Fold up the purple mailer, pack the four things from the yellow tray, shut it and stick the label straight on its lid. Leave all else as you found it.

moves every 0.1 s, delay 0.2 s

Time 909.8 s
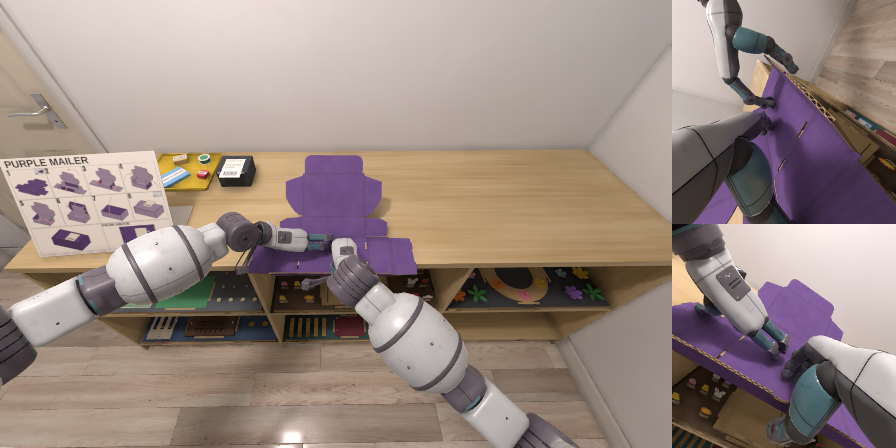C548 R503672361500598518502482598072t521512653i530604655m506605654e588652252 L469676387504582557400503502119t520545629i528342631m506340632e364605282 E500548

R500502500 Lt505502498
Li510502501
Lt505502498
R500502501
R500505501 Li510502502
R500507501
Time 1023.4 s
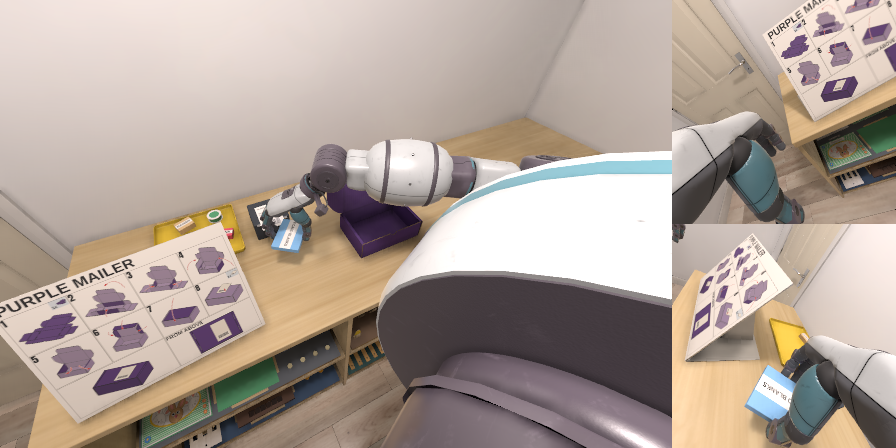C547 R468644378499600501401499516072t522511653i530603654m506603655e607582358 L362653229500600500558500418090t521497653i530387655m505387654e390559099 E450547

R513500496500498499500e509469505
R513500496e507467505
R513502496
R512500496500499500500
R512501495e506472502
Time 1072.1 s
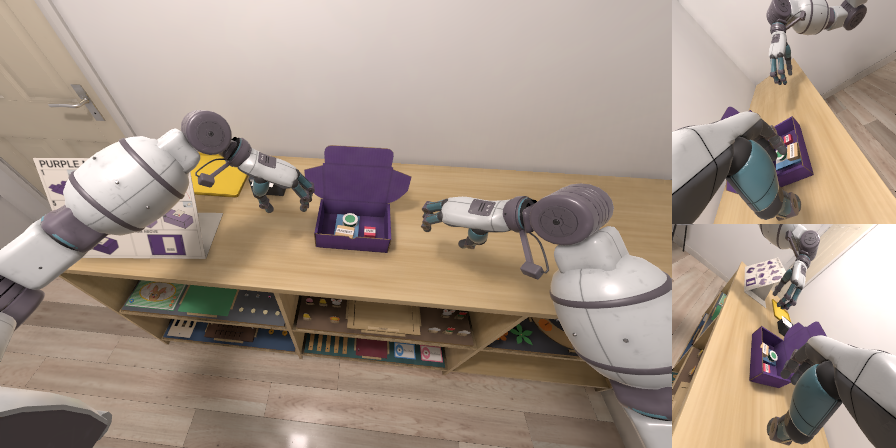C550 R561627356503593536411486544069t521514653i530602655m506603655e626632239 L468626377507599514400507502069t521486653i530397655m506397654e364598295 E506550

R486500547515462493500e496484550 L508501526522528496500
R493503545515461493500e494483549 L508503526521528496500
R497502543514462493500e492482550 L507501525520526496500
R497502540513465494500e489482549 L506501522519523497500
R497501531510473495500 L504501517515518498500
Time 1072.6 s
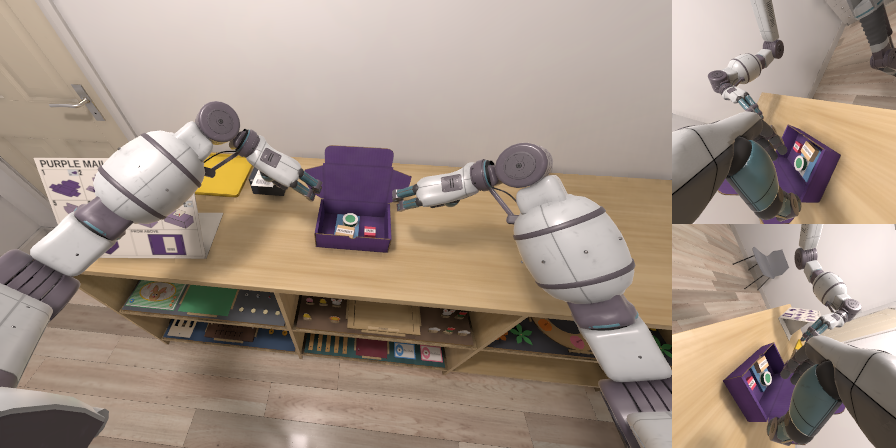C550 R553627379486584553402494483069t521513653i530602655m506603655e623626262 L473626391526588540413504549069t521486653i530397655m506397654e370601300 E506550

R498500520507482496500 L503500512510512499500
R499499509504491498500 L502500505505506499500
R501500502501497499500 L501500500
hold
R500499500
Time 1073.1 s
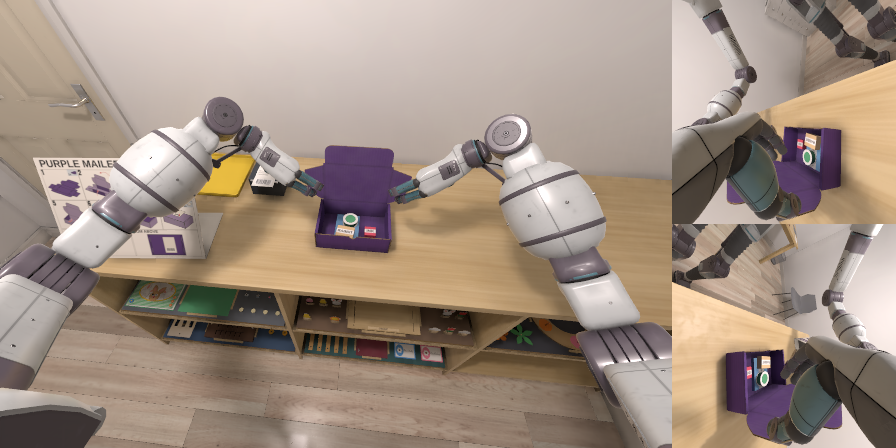C550 R551628390470578555415504448069t521513653i530602655m506603655e619619279 L476626398540578548427496568069t521486653i530397655m506397654e376603303 E506550

hold
hold
L499500501
hold
hold
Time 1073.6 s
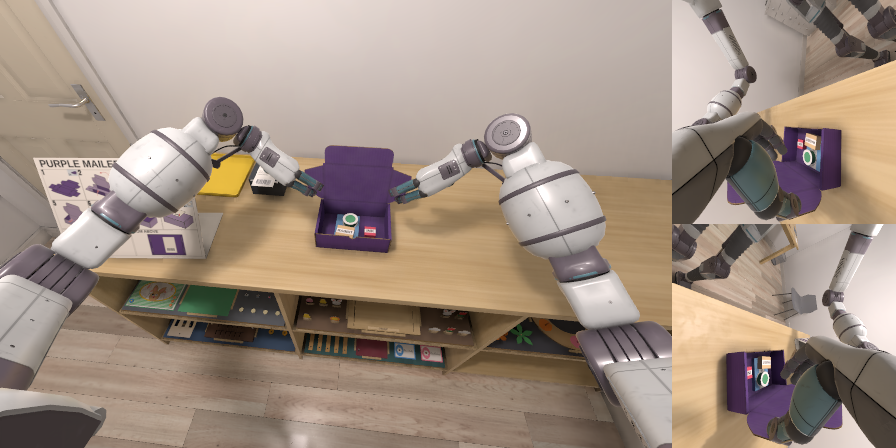C550 R551627390471578555415505448069t521513653i530602655m506603655e619619279 L476626398540578548427496568069t521486653i530397655m506397654e376603303 E506550

hold
hold
Le509511498
Le517522496
Le522526496
Le523526496
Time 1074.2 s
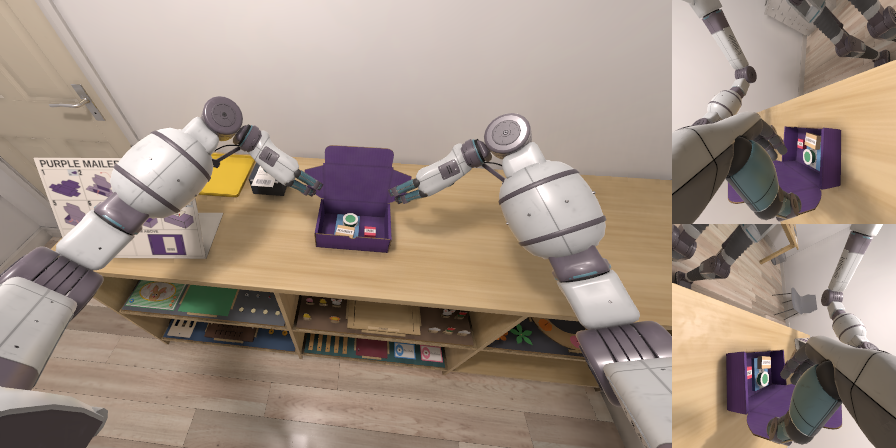C550 R551627391471578555415505448069t521513653i530602655m506603655e619619279 L475626398540578548427496568069t521487653i530397655m506397654e379607303 E506550

Le525525497
L500501500e525522497
Le517514498
hold
hold
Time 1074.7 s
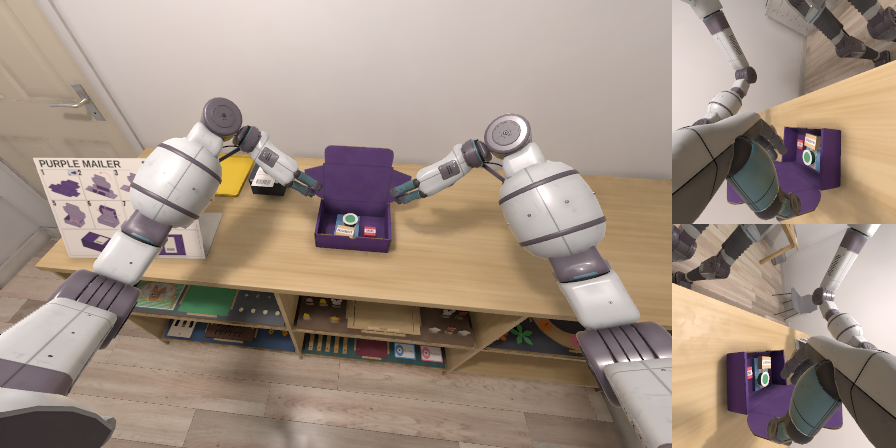C550 R551627390471578555415505448069t521513653i530602655m506603655e619619279 L475626398540578548427496568069t521487653i530397655m506397654e389618301 E506550

hold
hold
R501503510 L502503510
R502506521 L505505522
R503508531 L507507531
R503509533 L507508533500500501500
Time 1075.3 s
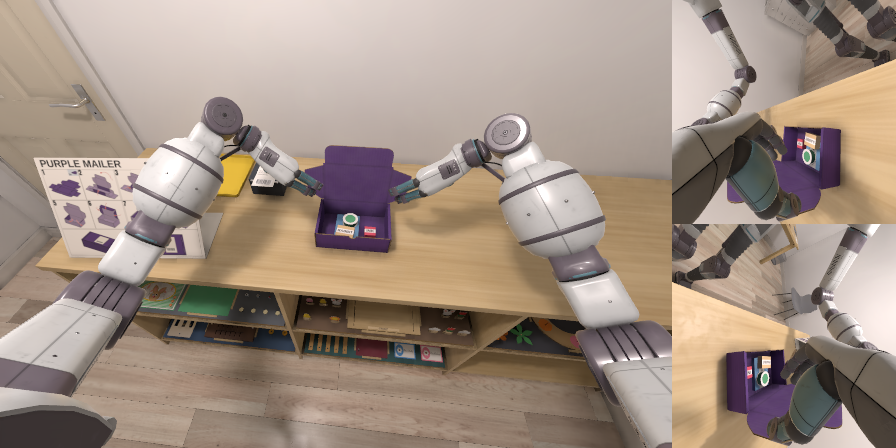C550 R552628392471578555415505448069t521513653i530602655m506603655e619619281 L475626400540578548427495568069t521487653i530397655m506397654e392619302 E506550

R496507526 L511508526
R486505515t500501500m500499500 L516506515500499501500i500501500
R480503506501502500500 L520503504500498500500
R479502501501505500500t500502500i500499500m500498500 L520502498501496500500t500497500i500502500m500502500
R486501497502512500500m500499500 L515502495502489499500t500498500i500501500m500501500
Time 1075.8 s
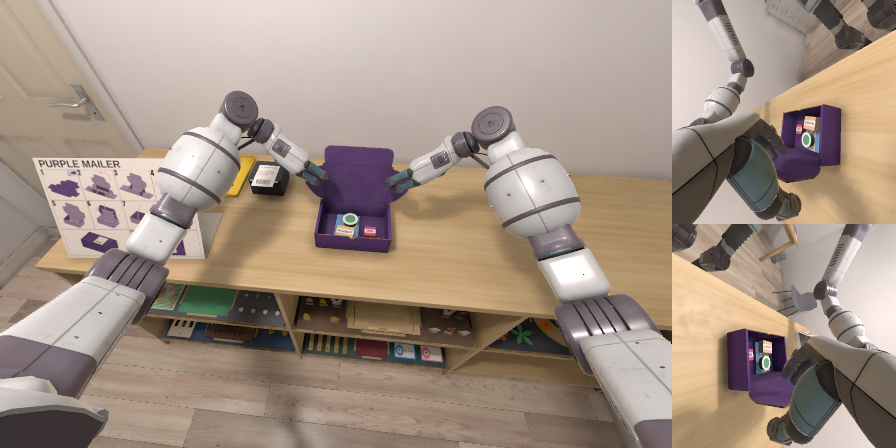C550 R549632405471578555415504448069t521514653i530602655m506603655e610616290 L482631413539579548427496568069t521487653i530397655m506397654e402615311 E506550

R492501494503519500500t500506500i500497500m500498500 L510502494503482499500t500493500i500504500m500502500
R495501491504522500500t501511499i500493499m500496499 L505501491504478499500t500498500i500503500m500503500
R495499490504523501500t501512499i500493499 L503499489504477499500t500497500m500501500
R494499490502523501500t501515499i500492499m500496499 L503499490503477499500t501494500i500503500m500502500
R493500491501522500500t501514498i500493499m500496499 L504499491502477500500t501491499i500504499m499503499
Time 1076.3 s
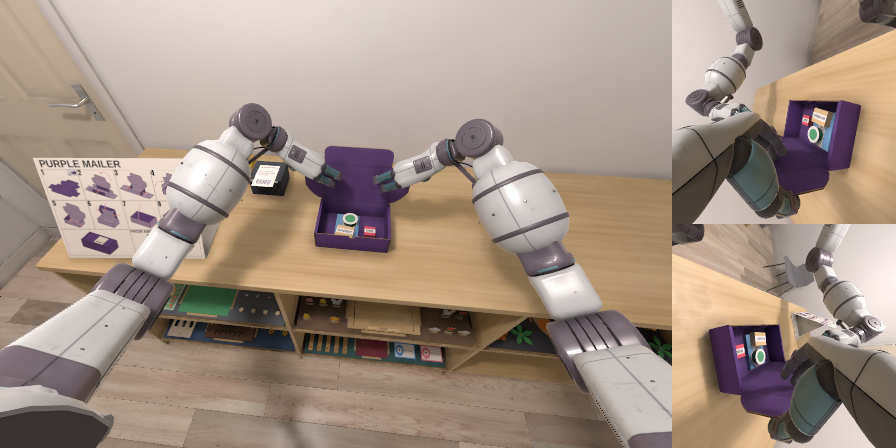C550 R544633404486576563405506471061t521518653i530599655m506600654e611622283 L487631411528577558413494549063t521483653i530401655m506399655e401622305 E506550

R492500493500521500500t501510499e488516486 L506500492500478501500t501491499i500505499m499504499e508516484
R491501493500520500500t501513498i500491499m500491499 L507501492499480501500t501491499i500505500m499505500
R492500494499518499500i500492499m500491499 L507500493499482501500t501492499i500505500m500505500
R493500495499515499500t502510498i500492499m500491499 L505500493500484501500t501491499i500506500m500506500
R494499496499511499500t502509498i500494499m500493500 L505500494499488502500t501490499i500506499m500505500
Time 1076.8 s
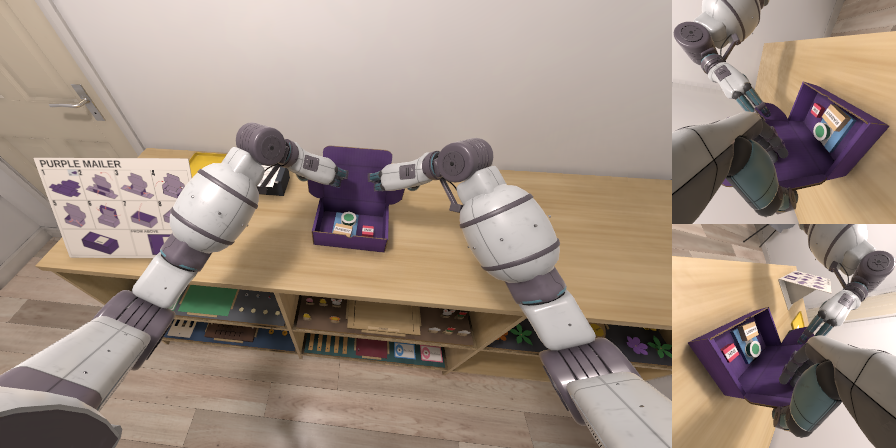C550 R541633401511576565401507509038t521533651i530588653m506595653e607631275 L489631407502576565401493512051t521476653i530407654m506403654e403630296 E506550

R495500496499508498500t502509498i500495499m500494500 L505501495499492502500t502489499i500506499m500506500
R495499497499506498500i500496500m500495500 L505499497499494502500t502489498i500506499m500506499
R496500497498504499500t501508499i500496500m500496500 L504501496499496501500t502489498i500506499m500505499
R497500497499499502500i500496500m500496500 L503500496499500498500t501489498i500506500m500505500
R498500496500494506500t500508498i500496499m500496500 L502500496499506494500t501489498i500506499m500504500
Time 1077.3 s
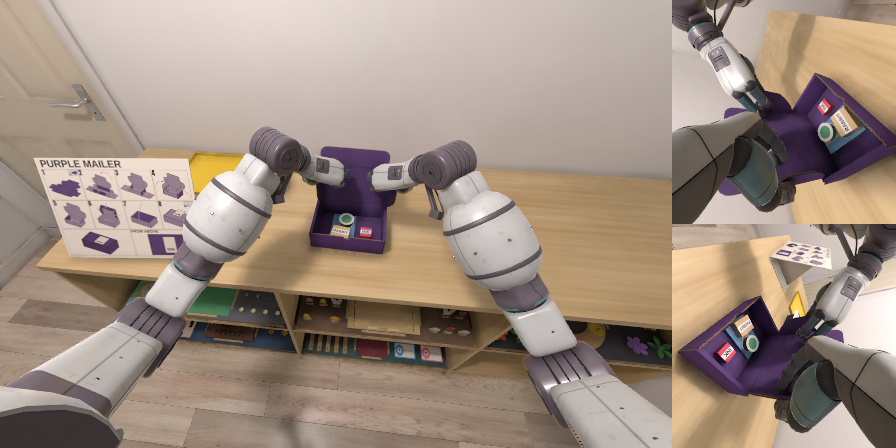C550 R539633398525577559405510528016t522543650i530577652m506582652e601634275 L491631404487577563401490491031t521466652i530417653m506413653e408634294 E506550

R500501496502486512500t500508498i500496500m500496500 L499501497499515489500m500504500
R501501498502487510500t500508498i500496500m500496500 L499501498499513490500t501491497i500504499
Rt500507498 Lm500502500
R500500501500499501500t501507499i500497500m500497500 L501500500500501499500t501491498i500505500m500504500
R500500501t501507498i500497499m500497499
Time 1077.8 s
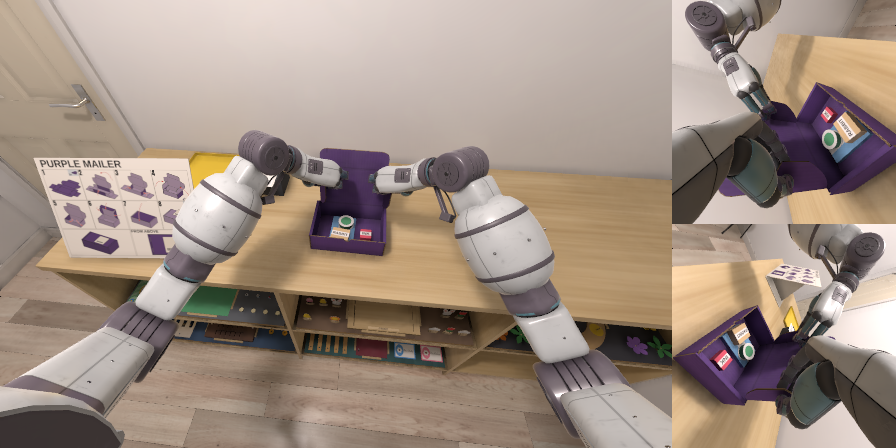C550 R538633397507578563401497514004t522549650i530571652m506576653e606634271 L491631403505578562400503505015t522457650i530424652m506418653e403633292 E506550

Ri499496499 L501500500t501492499m500504500
Rt501507498i499495499m500497500 Lt501492498i500504499m500504499
R500500500 L500500500t501492498m500504499
Rt501508498 Lt501491498i500505499m500504500
Rt501510497i500495498m500497499
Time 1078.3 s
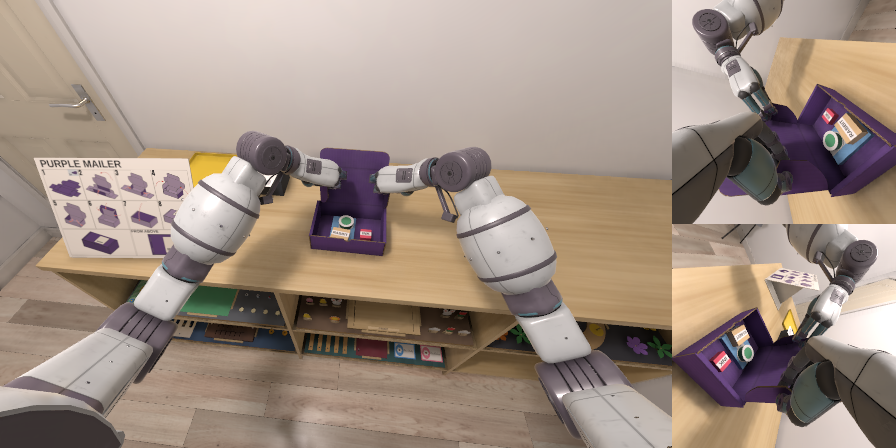C550 R538633397506578562401497514000t522550650i529569652m506573652e606634271 L491631403506578562400503505007t522453650i530428652m507423653e403633292 E506550

Ri500494498 Lt501491497i500506499
Lt501490497i500507498m500502499
R501501501501495504500 L501501500500505496500t501489497m500502499
R503502500502486511500 L500502500500515489500m500502500
R504501500503483513500t501510497m500498500 L499501500500518486500t501488496i500507498m500502500
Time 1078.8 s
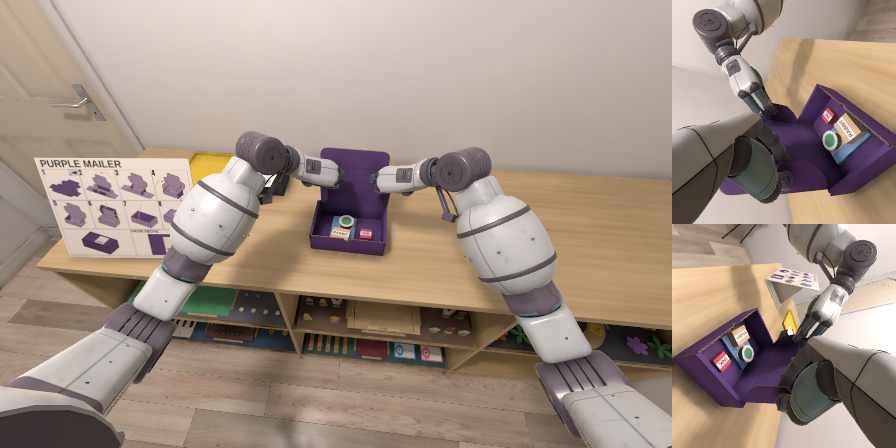C550 R538633397506578562401497514000t522551650i529569652m506572653e606634271 L491631403505578562400503505003t522452651i530429653m507428652e403633291 E506550

R502501501502490508500m500498500 L499501501500511491500
R500501502i500493498 L501500501500504497500i499509497m500502500
Ri500492497
hold
Rt500511496i500491497m500498499 Lt502488496i500509497
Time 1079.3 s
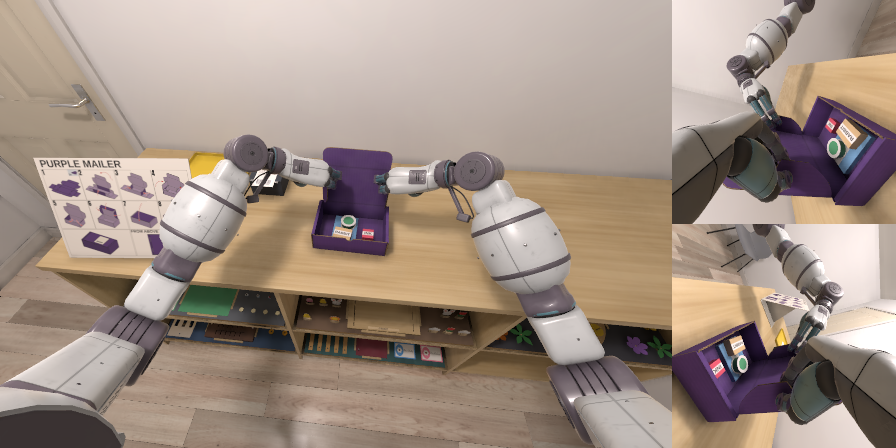C550 R538633397484575564402483496000t523551651i529570653m506570653e609633269 L491631403528575560404517523002t522451651i530429653m507430652e400633290 E506550

hold
hold
Rm500498500 L502501500t502487496
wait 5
R499505493508501499500 L496505492508503499500
R499509485516503498500 L490510485516504498500
R498514477522503497500e497525446 L489517477522504497500i500510497m500501500
R497516475526501497500 L492519476526502497500
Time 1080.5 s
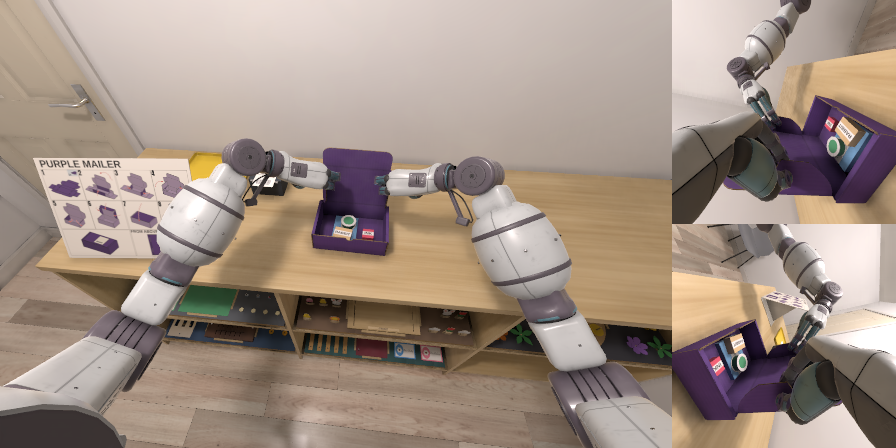C550 R538634394487568572401484496000t522551651i529569653m506570653e610636261 L489633400531568567405516528000t521450651i529429653m507431652e397635283 E506550

R496522476527500497500 L496525477527501497500m500502499e498524438
R497524478526500496500 L498527479526501497500t503488496i500509497e503522440
R497527479520501497500 L497530481520500498500
R498528481513501498500 L496532483513500499500
R498525485507500499500 L497528488
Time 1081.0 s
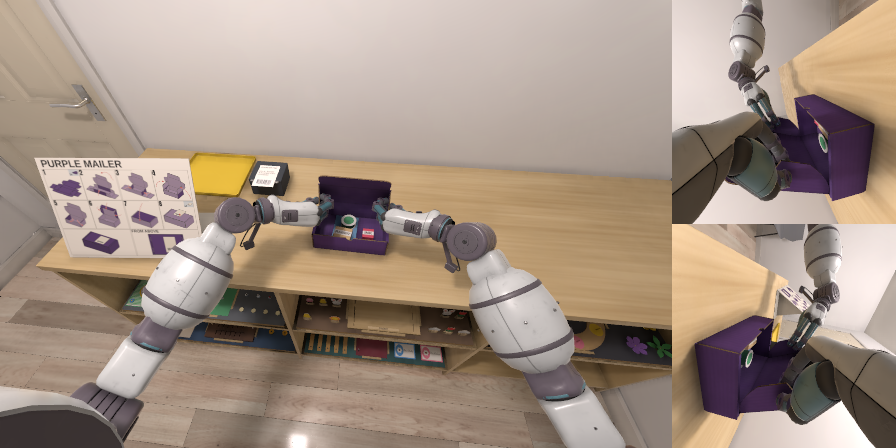C550 R537641384490535593401492492000t522551651i529569653m506570653e609644238 L487641390536534587407508535000t521450651i530431653m507431652e395644259 E506550

R499522489 L499525492502500500500
R499513495t501509497i500493497 L500515496
Rt501507498i500494498m500498499
R500500500t501506498
L501503500
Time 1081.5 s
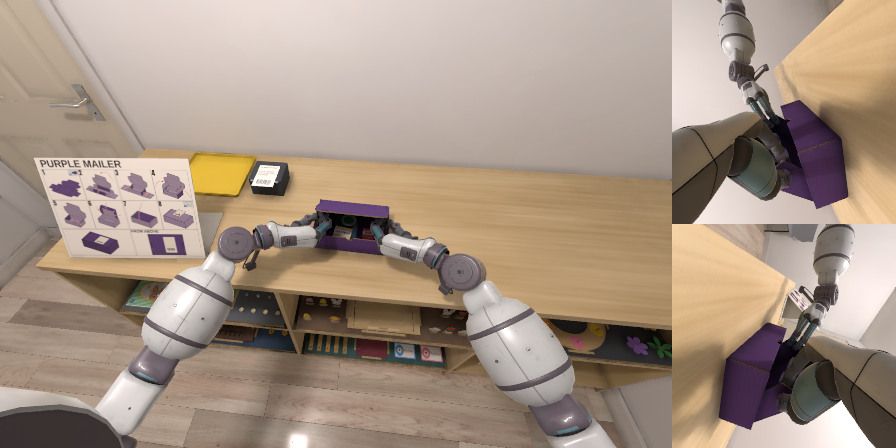C550 R537651378491526596401494492000t521551651i530569653m506570654e610644226 L485650385535526590406506535000t521449651i530431654m507431652e396648246 E506550

hold
Lt505488496i499510496
L500500500500500500500
hold
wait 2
L501501500t505492497i500508497m500502500
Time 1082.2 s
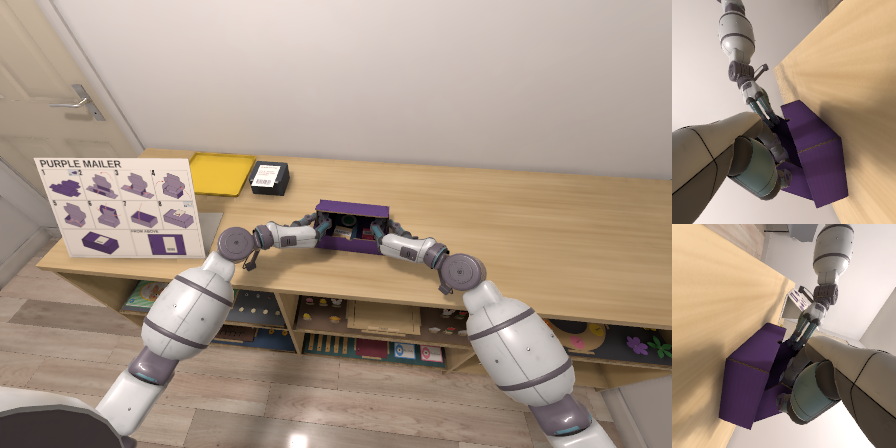C550 R537651378491526596401494492000t521551651i530569653m506571653e610644226 L485650385535526590406506535000t521449651i529431654m506430653e396648246 E506550

L501502500t505495499i500506498m499501501
Rt502507498 L501503500t503497499i500504499m500501500
L501503500499500501500t500499500i500501500m500500499
Lt499500500i500499500
Lm500499500
L500501501t500500499i500499500m500498500
Lt501501500i500499500
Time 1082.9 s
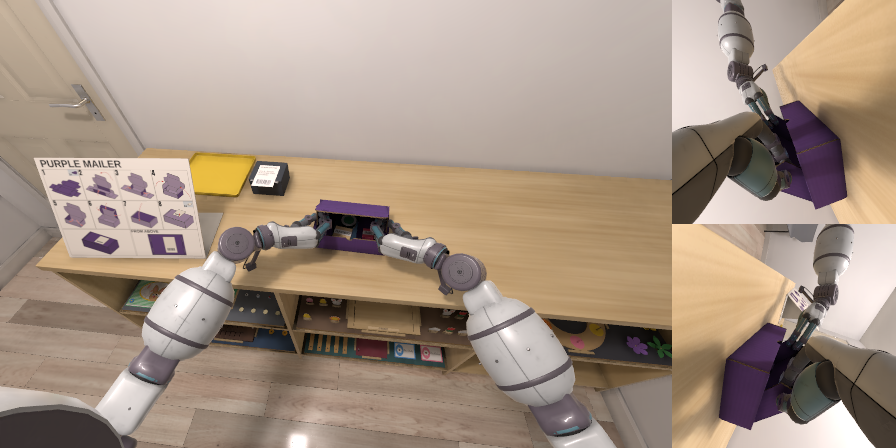C550 R537651378491526596401494492000t521551651i530569653m506571653e610644226 L485651385535527590406506535001t520451652i529429654m506430653e396648246 E506550

Li500498500
Lt501501500i500499500
Lt501501500i500498500m500499500
Lt501506500i500496500m500496501
Lt501509501i500495500m500494501
Lt501511501i500495500m500495501
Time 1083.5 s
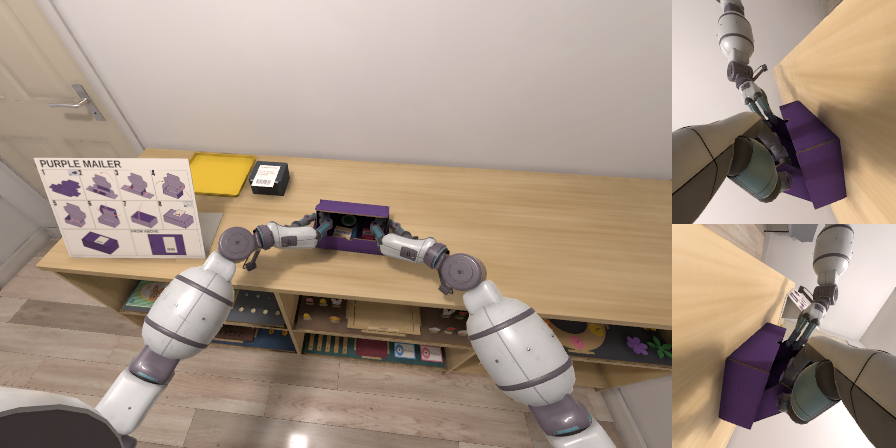C550 R537651378491526596401494492000t521551651i530569653m506571653e610644226 L485651385535527590406506535006t521454651i529427654m506428653e396648246 E506550

Lt500506502i500497501m500497501
Lt500502501m500498501
Lt500503500i500496500m500496500
Lt500503500m500496500
Rt503508498i500493498
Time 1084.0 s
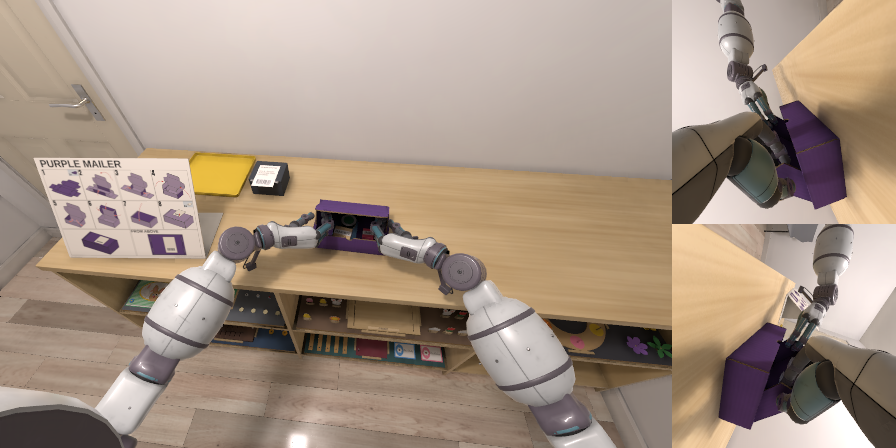C550 R537651378491526596401494492000t521551651i530569653m506571654e610644226 L485651385535527590406506535022t521464653i529421655m506422654e396648246 E506550

Rt503510497i500492497 Lm500498500
Rt503511496i500490496m500497499
Rt503512496
Rt504513496i499490496m500496499 L499500496
L498500486
L496501476
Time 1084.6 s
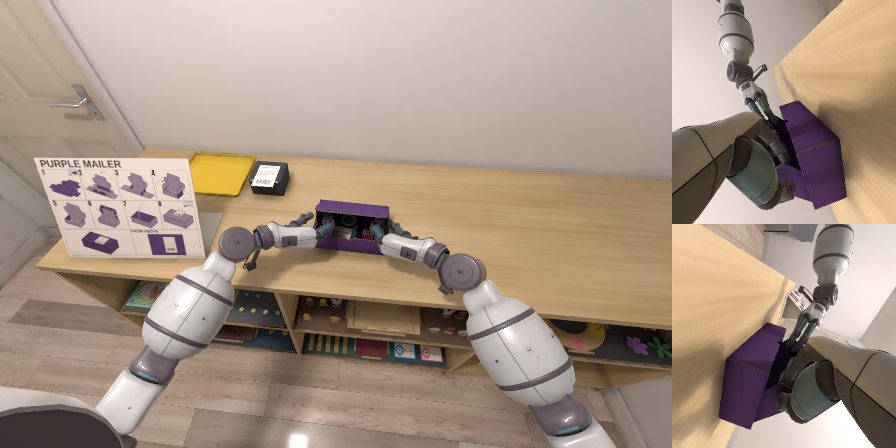C550 R537651378491526596401494492000t522551651i530569654m506571654e610644226 L485651385535527590406506535029t521467653i529418654m506417654e396648246 E506550

L495502469
L493500467
L486498468
L478493470499500498500t500503500i500496500m500497500
L470484473495500495500t500507500i500493500m500494500
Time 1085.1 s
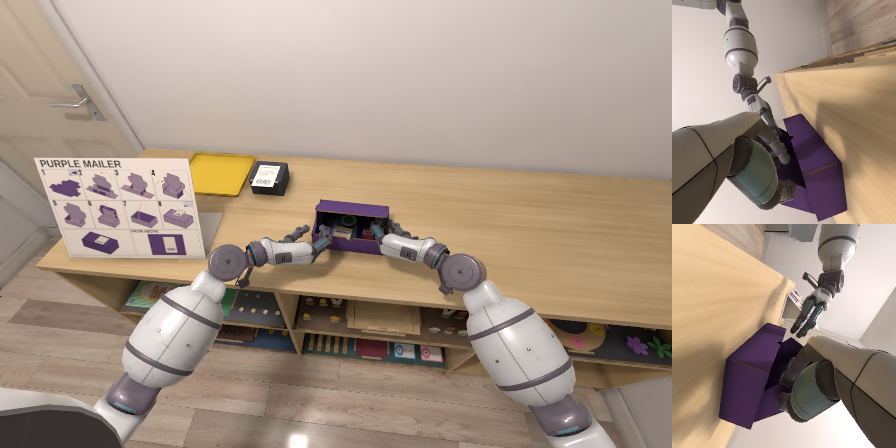C550 R537651378490526596401494492000t522551651i529569654m506571654e610644226 L482651371535527590406506535029t521467653i529418654m506417654e391646234 E506550

L471470478489499491500t500510500i500490500m500491500
L488452484481498483500t500511500i500489500m500489500
L506443491474496478500t500511500i500489500m500489500e490494511
Rt504511496 L516443498471495478500t500511500i500489500m500489500e495497524
Rt503507497i500493497m500498499 L519449502470496480500t500511500i500489500m500489500e499500531
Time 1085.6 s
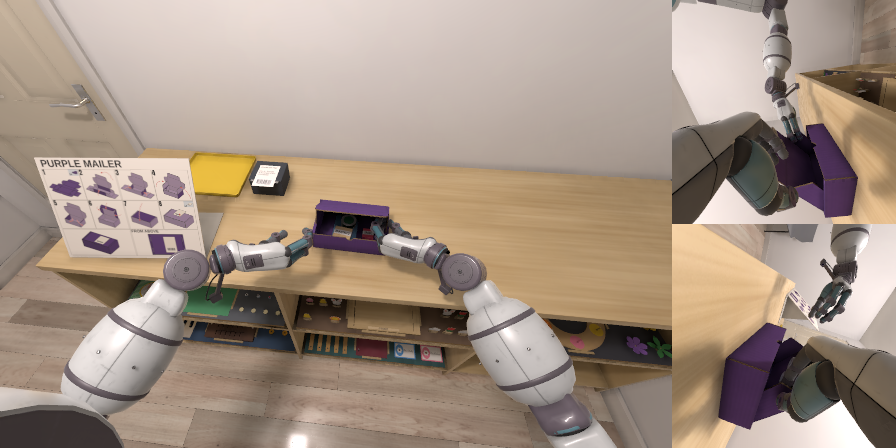C550 R537651378491526596401494492000t522551651i529569654m506571654e611644226 L472636358539538584409530529052t521478653i530406654m506406654e379639223 E506550

Rt503509497i500491497m500497499 L522460509471496485500t500511500i500489500m500489500e517510539
Rt503508497i500492497 L525472517471496490500t500512500i500489500m500489500e540522546
Rt504510497i500491497 L528479522471497493500t500510500i500491500m500491500e552524552
Rt504512496i500490496 L532482526469497494500e554517562
Rt504513495i500489496m500496498 L536484531466497496500e547504573
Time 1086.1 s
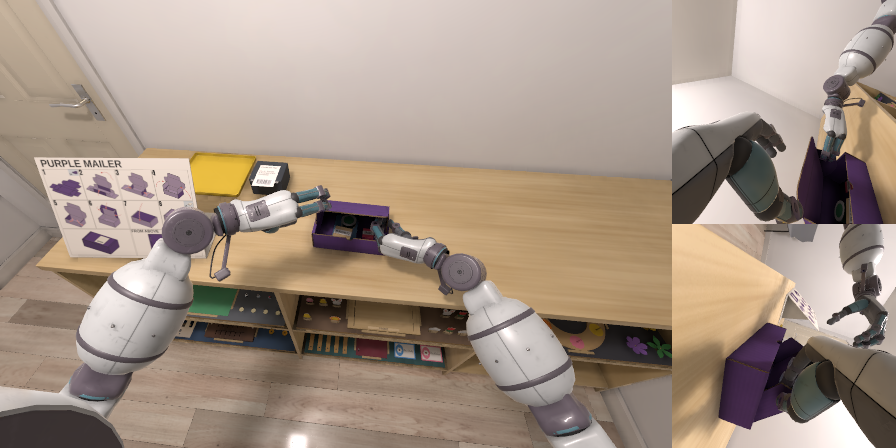C550 R537651378491526596401494492000t522551651i529569654m506571654e610644226 L485615362548569555421561492090t521497653i530387654m506387654e391645247 E506550

Rt504513495m500495498 L538485534463497496500e540492578
Ri500488495 L538485536462497497500e537483576
Rt504511496i500490496m501496499 L536489533465497497500e536481566
Rt504513496i500489496 L528491525474498498500
Rt504513495m500495498 L518495515483498498500
